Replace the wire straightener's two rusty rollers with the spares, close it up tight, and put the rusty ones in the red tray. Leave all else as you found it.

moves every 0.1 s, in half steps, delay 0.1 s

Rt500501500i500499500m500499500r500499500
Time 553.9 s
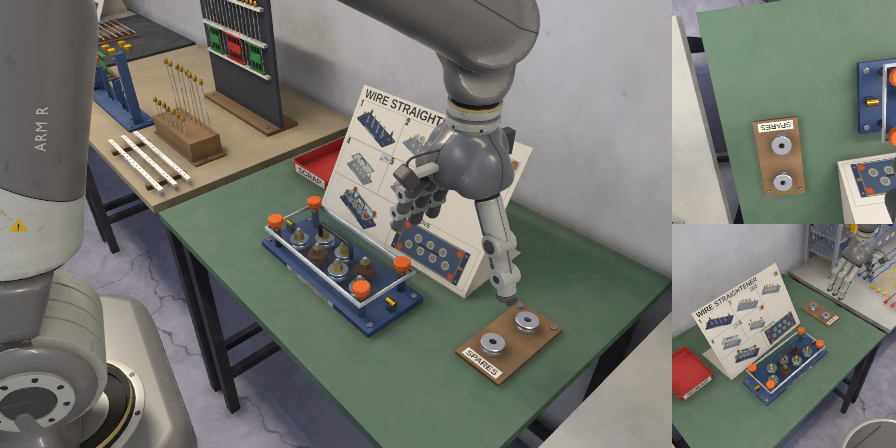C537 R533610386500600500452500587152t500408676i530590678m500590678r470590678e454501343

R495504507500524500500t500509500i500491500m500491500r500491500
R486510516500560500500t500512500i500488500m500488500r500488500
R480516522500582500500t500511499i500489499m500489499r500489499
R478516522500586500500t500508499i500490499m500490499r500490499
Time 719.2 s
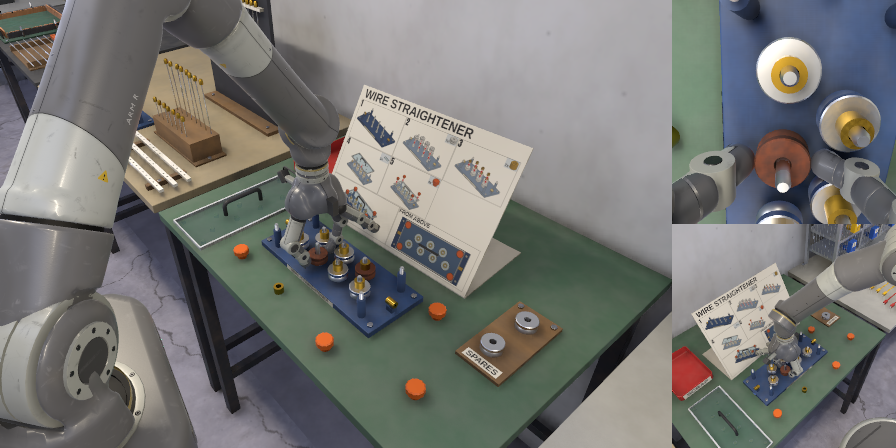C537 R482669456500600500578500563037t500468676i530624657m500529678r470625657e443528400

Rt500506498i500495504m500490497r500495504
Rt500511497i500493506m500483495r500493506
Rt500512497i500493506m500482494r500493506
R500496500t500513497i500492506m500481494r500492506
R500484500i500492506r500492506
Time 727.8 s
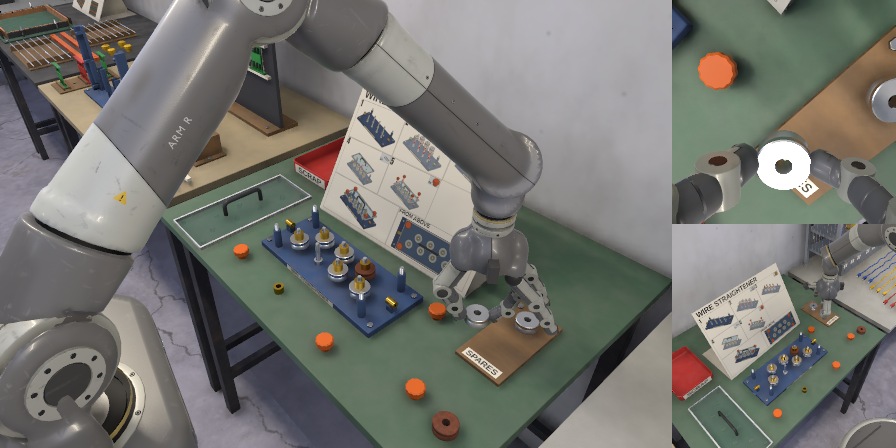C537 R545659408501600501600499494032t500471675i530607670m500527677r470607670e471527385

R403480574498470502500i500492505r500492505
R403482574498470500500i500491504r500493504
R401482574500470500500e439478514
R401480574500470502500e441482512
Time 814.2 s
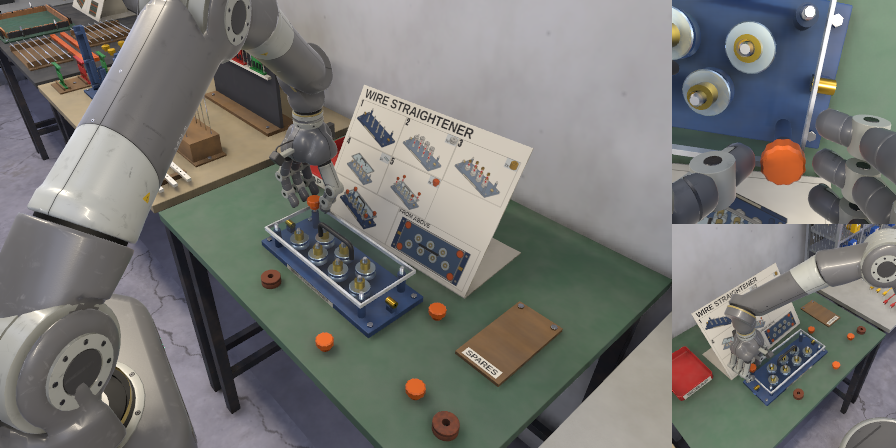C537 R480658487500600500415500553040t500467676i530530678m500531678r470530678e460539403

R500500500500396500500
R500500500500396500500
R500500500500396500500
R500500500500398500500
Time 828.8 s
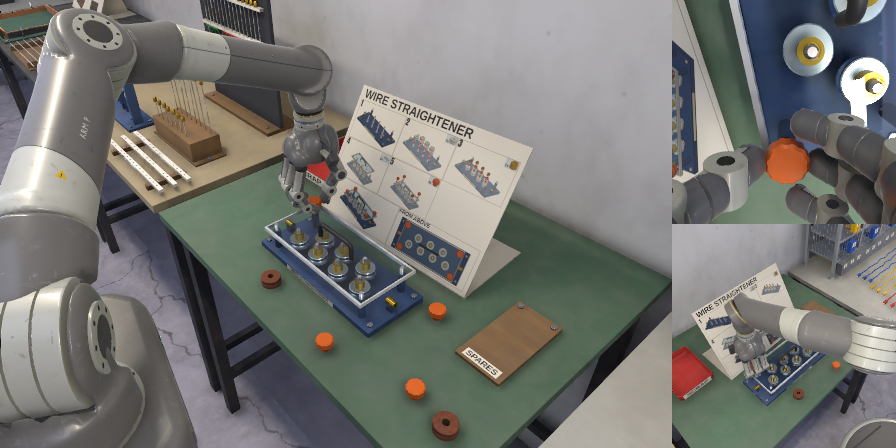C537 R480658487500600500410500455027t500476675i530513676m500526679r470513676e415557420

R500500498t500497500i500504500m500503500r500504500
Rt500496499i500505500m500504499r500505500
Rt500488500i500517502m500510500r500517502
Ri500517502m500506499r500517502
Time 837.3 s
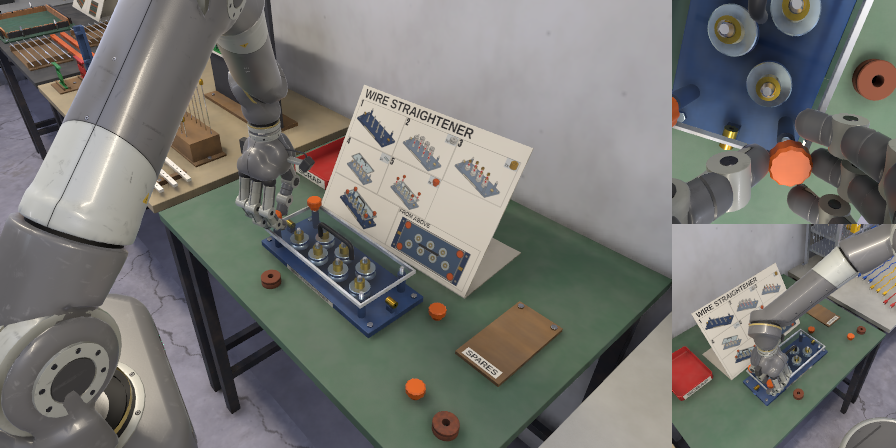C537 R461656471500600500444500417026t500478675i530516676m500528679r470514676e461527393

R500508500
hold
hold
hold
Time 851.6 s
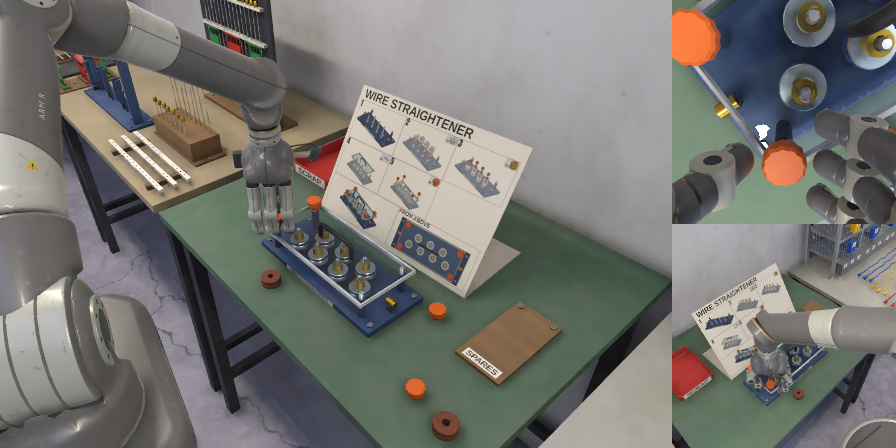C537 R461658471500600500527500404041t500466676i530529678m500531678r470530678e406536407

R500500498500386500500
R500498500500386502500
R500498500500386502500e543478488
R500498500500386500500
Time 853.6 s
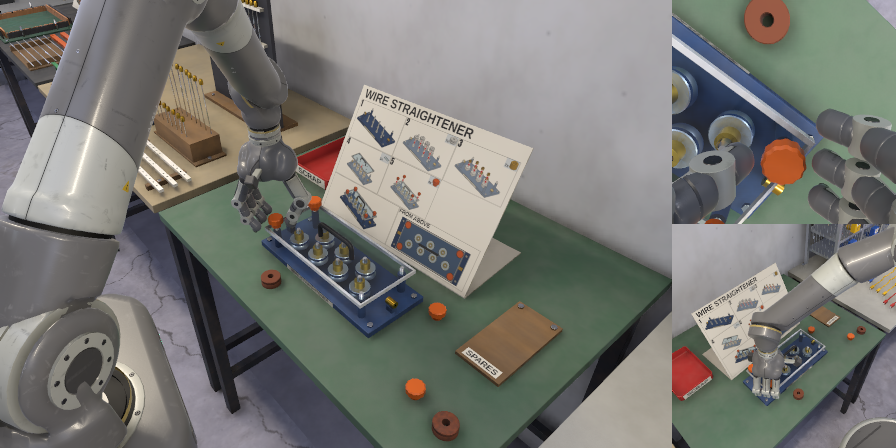C537 R461658471500600500400499506041t500466676i530531678m500530678r470530678e452525395

R498500498500392500500
R500500500500390500500
R502500500500390500500
R500500500500412500500
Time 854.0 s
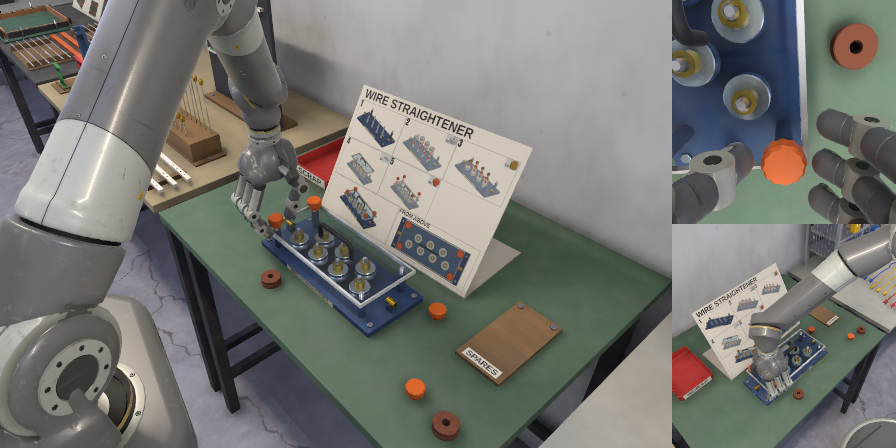C537 R461658471500600500429500430041t500466676i530531678m500530678r470530678e460527393

R500500500500458500500
R500500500500490500500
hold
hold
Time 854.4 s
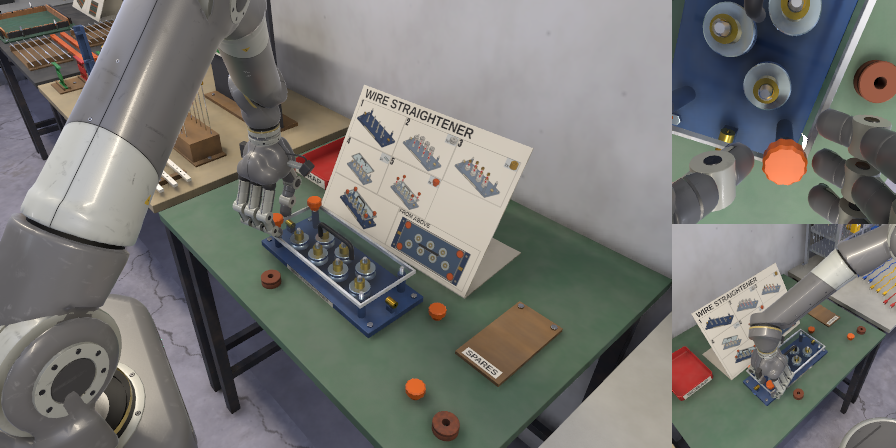C537 R461658471500600500444500417041t500466676i530531678m500530678r470530678e462528393

Rt500509500i500492500m500492500r500493500
Rt500504500i500499500m500499500r500500501
Rt500506499i500498500m500497499r500498500
Rt500506500i500495500m500494500r500495500
Ri500495500m500495500
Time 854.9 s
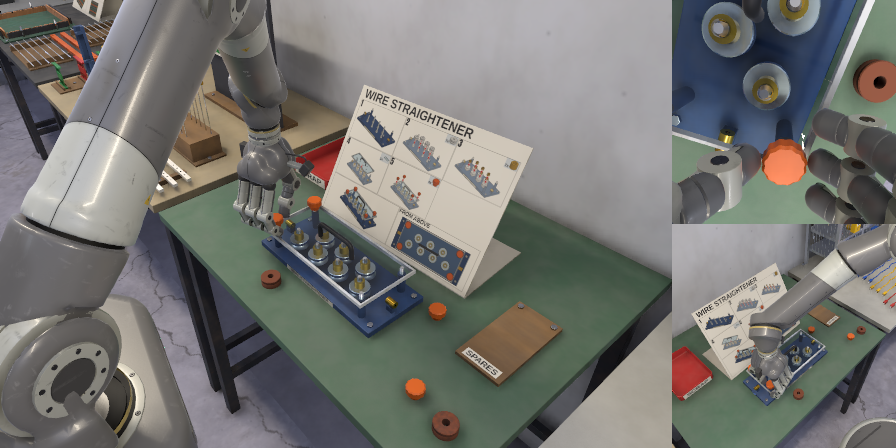C537 R461658471500600500444500417030t500472676i530527678m500526678r470527678e462528393

Rt500501500i500495500m500499500
Rt500499499i500495500m500501499r500495500
Rt500505498i500499499m500496498r500499499
Rt500510497i500497499m500493499r500497499
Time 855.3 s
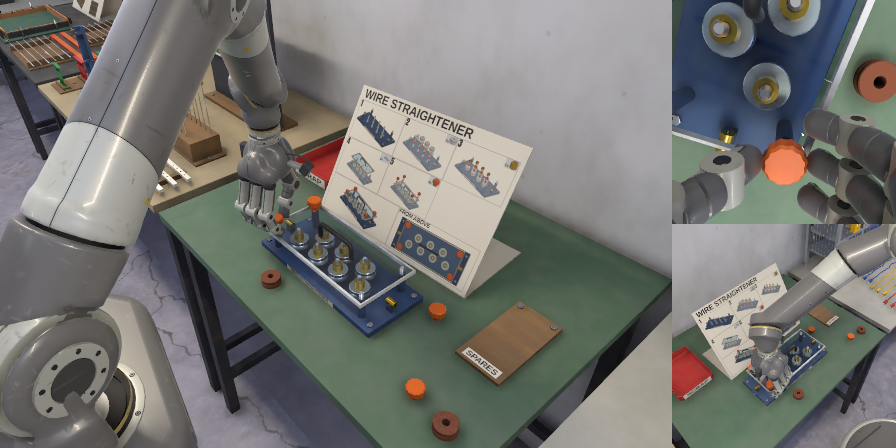C537 R461658471500600500443500418029t500473676i530521678m500526678r470521678e462528393

Rt500515496i500496498m500491498r500496498
R500500500500514500500t500513496
R500500498500542500500m500491498
R498500496500572500500
R498500496500594500500m500490497
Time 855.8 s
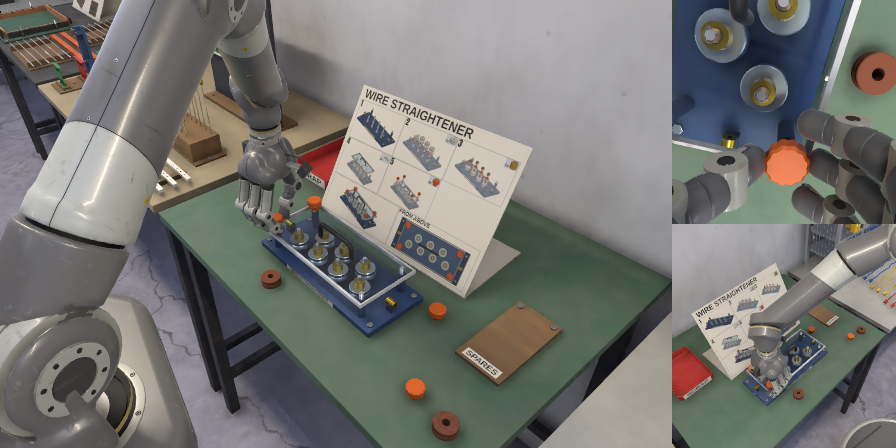C537 R461658471500600500427500432027t500476676i530517676m500526679r470517676e459527394

R498500498500604500500e461490510
R496500498500610500500
R496500498500614500500
R498500498500614500500
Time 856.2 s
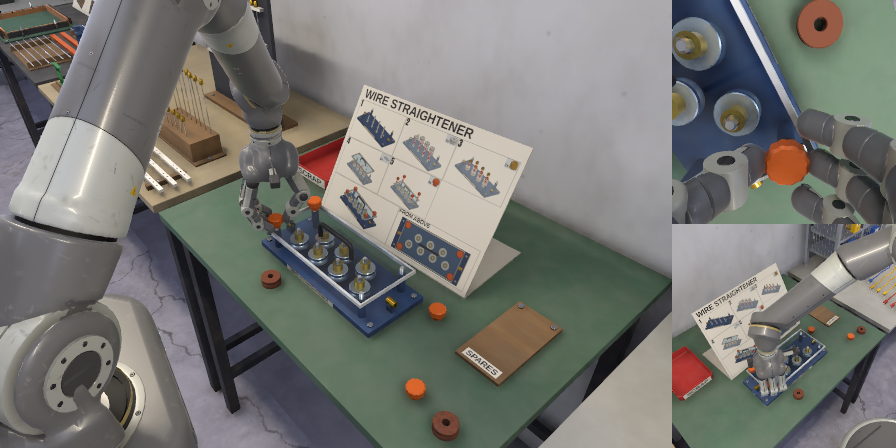C537 R461658471500600500400500505027t500476676i530517676m500526678r470517676e452525396

R496500500500612500500
R496500500500612500500
R496500502500612500500
R496500502500614500500
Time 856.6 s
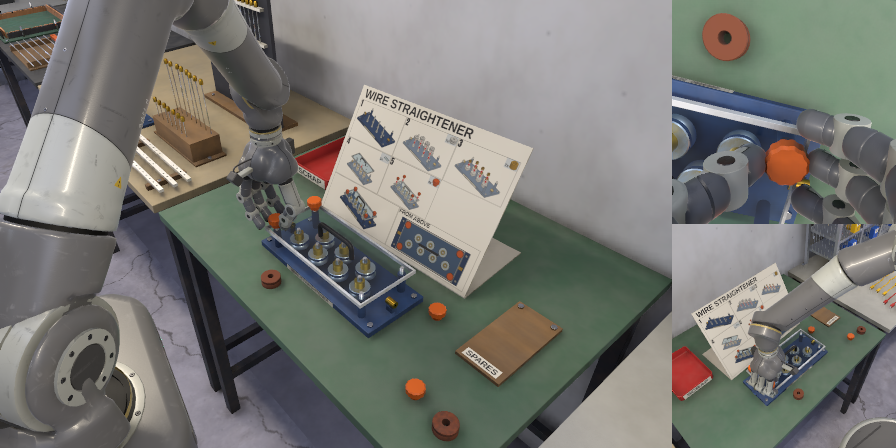C537 R461658471499600500438500579027t500476676i530517676m500526678r470517676e444525397

R498500502500614498500e453502513
R498500504500612498500
R498500504500612500500
R500500504500612500500
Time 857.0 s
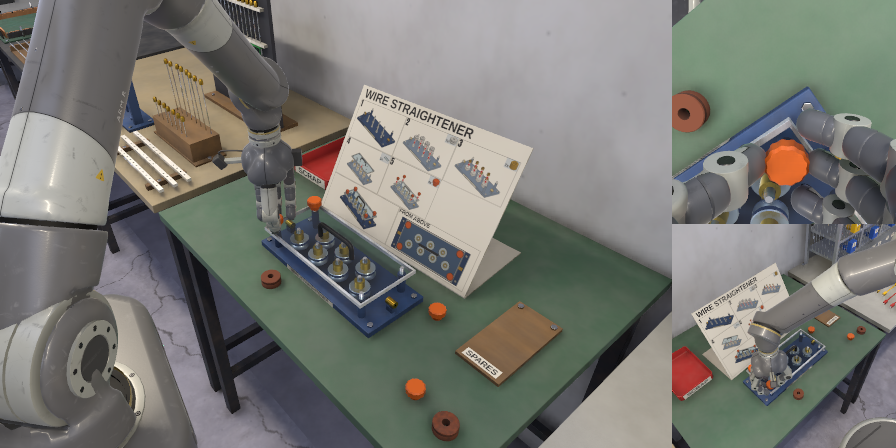C537 R460658471500600500519500598027t500476676i530517676m500526678r470517676e435525400

R500500504500612500500
R500500504500614500500e453510513
R502500504500614500500
R502500504500612498500
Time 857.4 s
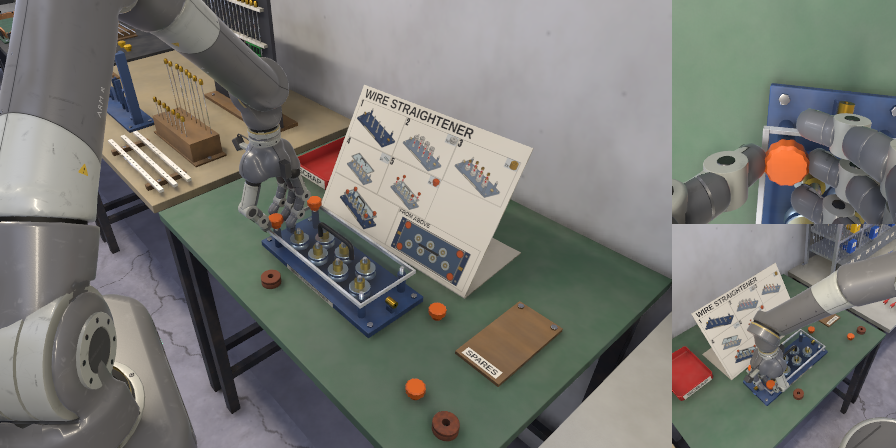C537 R460658471499600500587501549027t500476676i530517676m500526678r470517676e426527402

R502500502500612498500
R504500502500614498500
R504500502500612500500
R504500500500612500500
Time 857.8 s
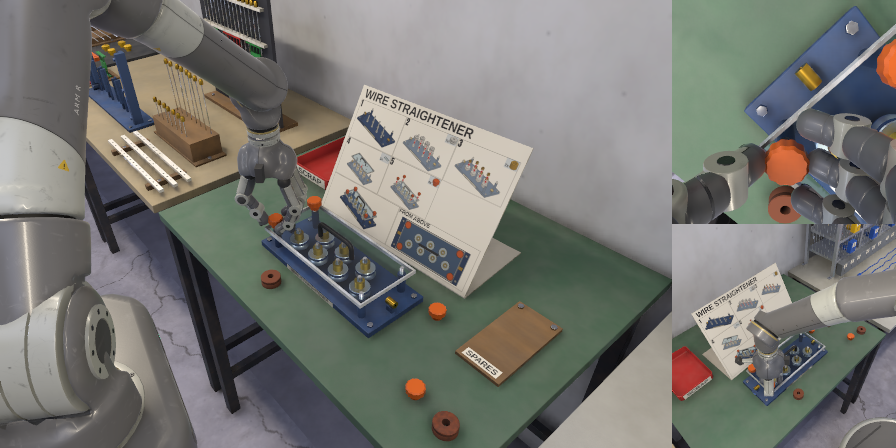C537 R460658471500600500594500467027t500476676i530517676m500526678r470517676e416531405

R504500500500614500500e449526513
R504500500500614498500
R504500498500612498500
R504500498500614500500
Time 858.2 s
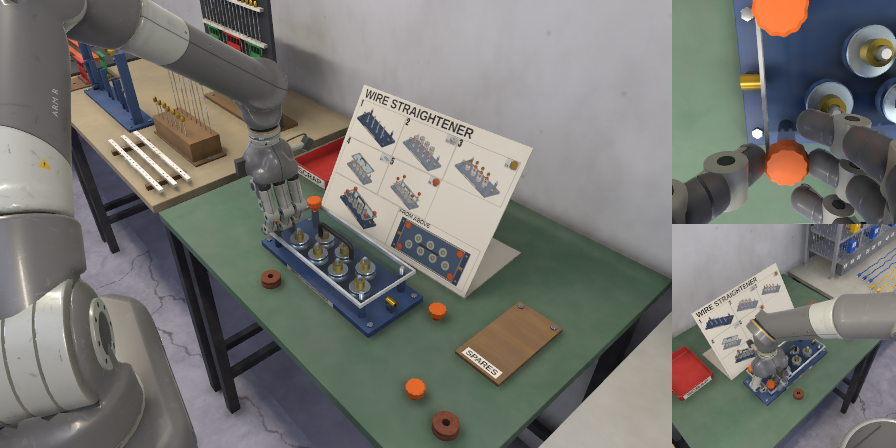C537 R460658471500600500537500407027t500476676i530517676m500526678r470517676e406537408

R504500498500614500500
R502500496500612500500
R502500496500612500500
R500500496500612500500
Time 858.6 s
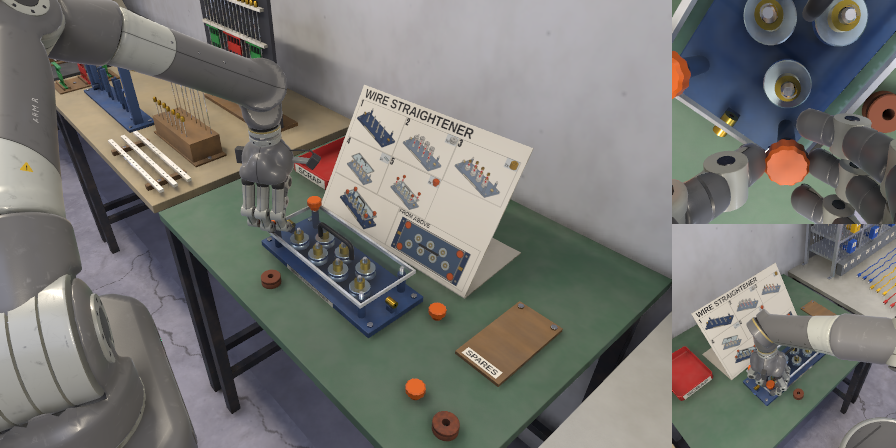C537 R461658471500600500453500412027t500476676i530517676m500526678r470517676e397545410

R500500498500596500500
R500500498498552500500
hold
R498498498500502500500
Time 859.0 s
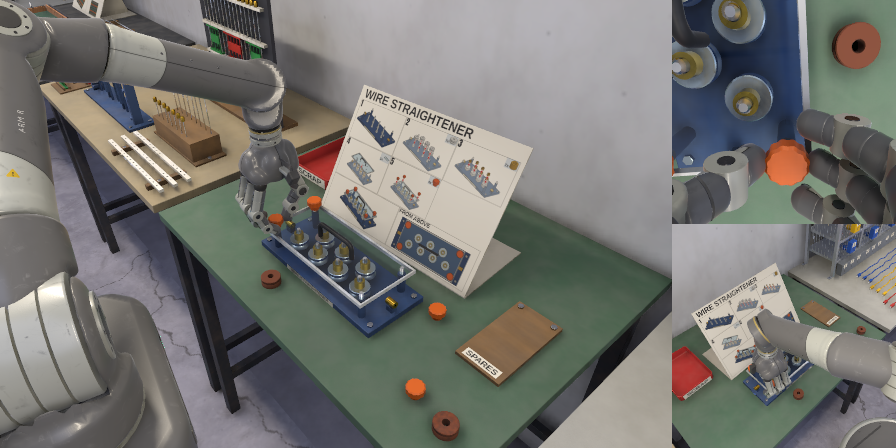C537 R461658471500600500414499449027t500476676i530517676m500526678r470517676e392550412

hold
hold
R500498498
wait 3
R500500500
hold
R500498498
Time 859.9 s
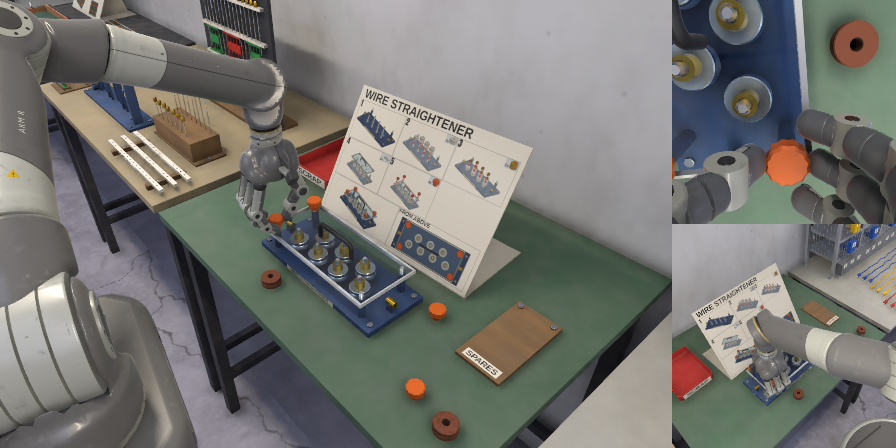C537 R461658471500600500414500449027t500476676i530517676m500526678r470517676e392551412

hold
R500500500
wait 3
R498498498t500509497
R498498496500498500500t500504499m500495499
R498498496500488500500t500499500m500501500
R498500498500474500500t500499500i500502500m500502500r500502500
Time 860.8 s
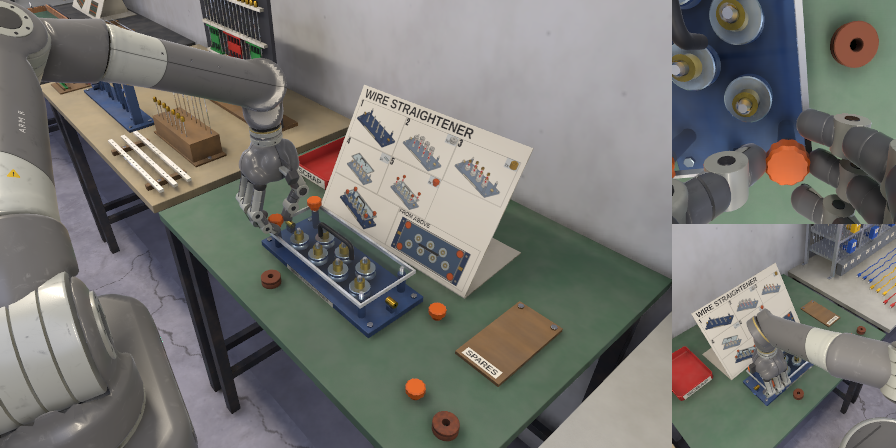C537 R461658471500600500415499448027t500476676i530517676m500527678r470517676e393550411

R500500498500438500500t500498499i500504500m500504500r500504500
R500500498500402500500t500497499i500505500m500504500r500505500
R500498500500388500500t500493500i500509501m500505500r500509501
R500498500500386500500t500493500i500509502m500501500r500509502
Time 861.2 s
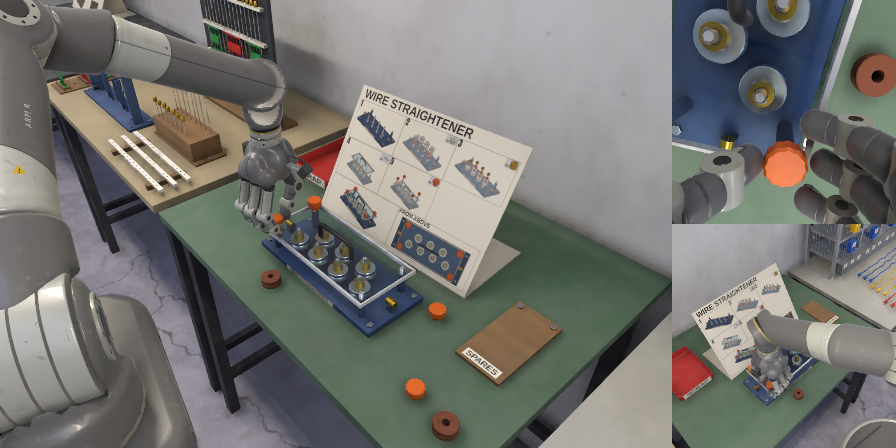C537 R461658471500600500455500410035t500472675i530521676m500530678r470521676e399542410

R500498500500386500500t500495500
R500500500500386500500t500498500i500505501r500505501
R500500500500386502500
R500498500500386502500
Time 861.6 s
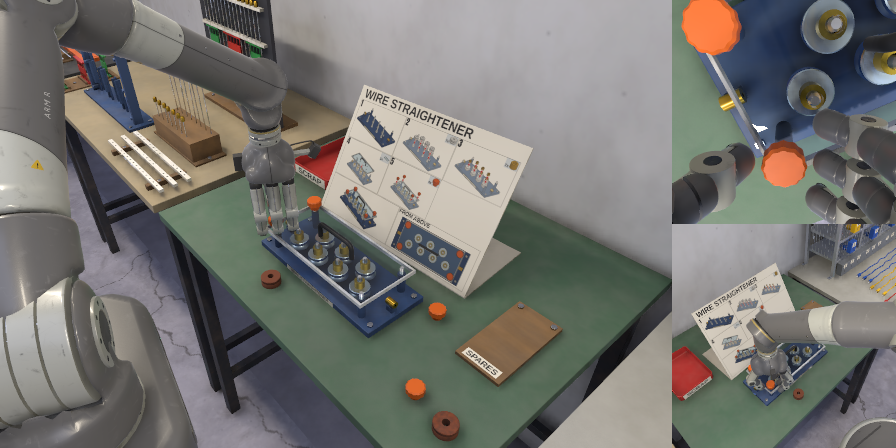C537 R461658471500600499541499409041t500467676i530529678m500531678r470529678e410534407

R500498500502386500500
R500500498502386500500e541478488
R500500498500384500500
R500498500500384500500
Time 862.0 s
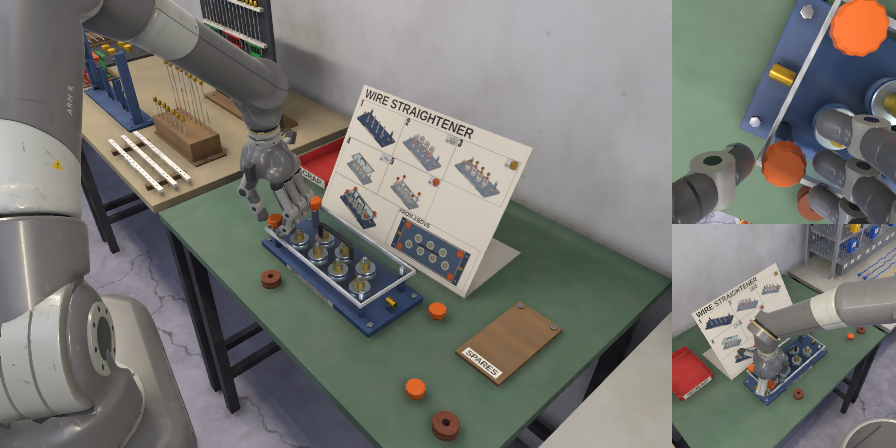C537 R461658471500600500596500474041t500467676i530530678m500531678r470530678e420529404

R500498500500386502500
R500498500500386502500
R500500500500386500500
R500500500500386500500
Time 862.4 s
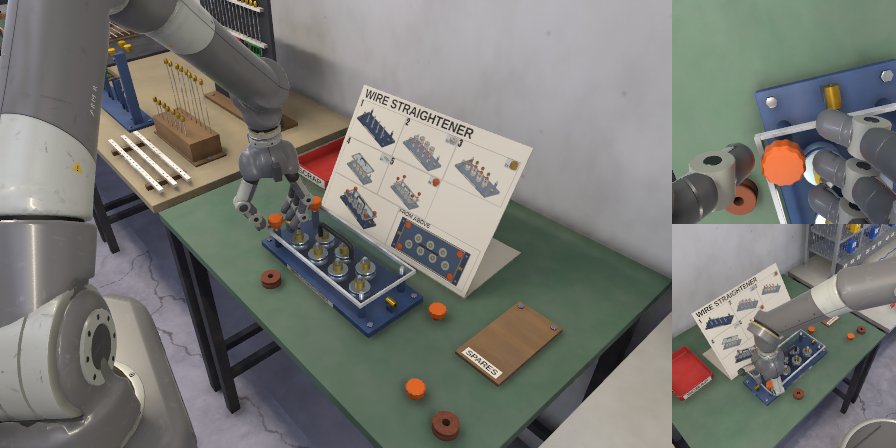C537 R461658471500600500581500558041t500467676i530530678m500531678r470530678e430526401

R500500498500386500500
R502500500500386500500e535498492
R500500500500386500500
R500500500500386500500
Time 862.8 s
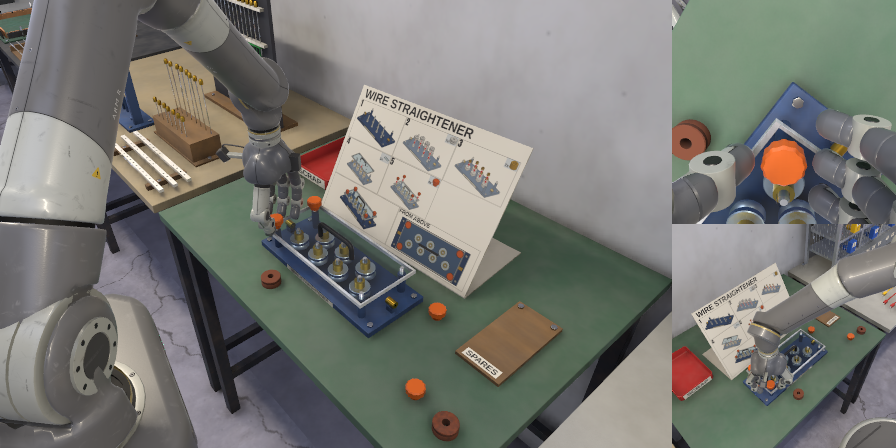C537 R461658471500600500507500600041t500467676i530530678m500531678r470530678e439525399

R502498498500386500500
R502498500500386500500
R498500500500388500500
R500500500498390500500
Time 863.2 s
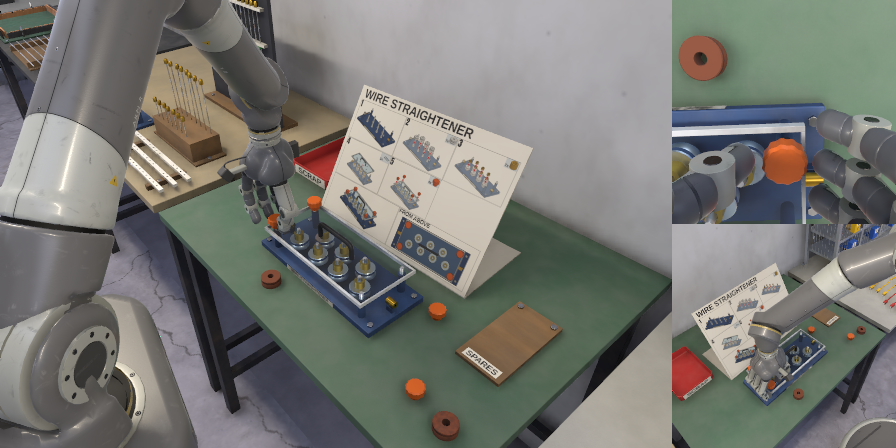C537 R461658471500600500427500569041t500467676i530530678m500531678r470530678e448525396

R500500500498392500500e530506495
R500500500500392500500
R500502498500392502500
R500500498500390502500
